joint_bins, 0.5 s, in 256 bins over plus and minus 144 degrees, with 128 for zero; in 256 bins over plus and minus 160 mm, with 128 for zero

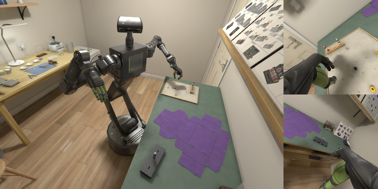R joints -25 68 82 129 93 -110 18, 254 -440 342, 0 0 -100, 100 0 0, 96, tips 15 -12 123, 21 106 124, 4 106 125, -13 107 122, -28 104 102. L joints 81 120 -108 138 35 -52 73, 258 475 103, 1 1 -100, -83 -55 -1, 23, tips 14 -28 125, 24 -65 126, 6 -66 125, -10 -40 66, -21 -39 59. Torso joints 451. Base. Camera 853 -756 835, -53 60 -60, 72 69 6

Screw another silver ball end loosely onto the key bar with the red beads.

128 128 128 128 128 128 128 255 128 128 128 128 128 128 128 128 128 128 128 128 128 128 128 133 125 121 130 124 106 156 61 128 128 128 128 128 128 128 128 128 128 128 128 128 128 128 127 128 128 128
